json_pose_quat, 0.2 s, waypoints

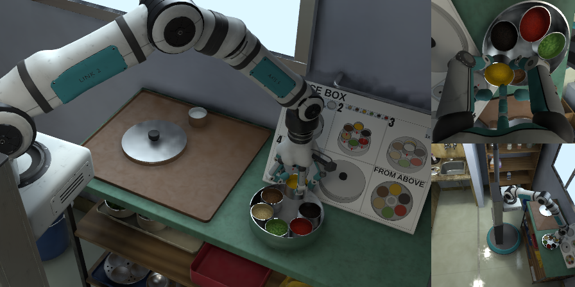R 524 -436 101, 0 0 -100, -23 97 0, 50, tips 0 -41 147, 29 -9 147, 16 22 108, -18 25 148, -26 -8 108. Base. Camera -487 -674 1101, 69 31 -65, 41 -91 0
{"arm": {"position": [0.524, -0.436, 0.101], "rotation": [0.001, -0.116, 0.993, -0.001], "gripper": 0.050, "thumb": [0.000, -0.041, 0.147], "index": [0.029, -0.009, 0.147], "middle": [0.016, 0.022, 0.108], "ring": [-0.018, 0.025, 0.148], "little": [-0.026, -0.008, 0.108]}, "base": [0.000, 0.000, 0.000]}

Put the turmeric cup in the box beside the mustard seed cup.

{"arm": {"position": [0.525, -0.436, 0.096], "rotation": [0.002, -0.115, 0.993, -0.001], "gripper": 0.035, "thumb": [0.000, -0.034, 0.145], "index": [0.021, -0.006, 0.144], "ring": [-0.010, 0.013, 0.142]}}
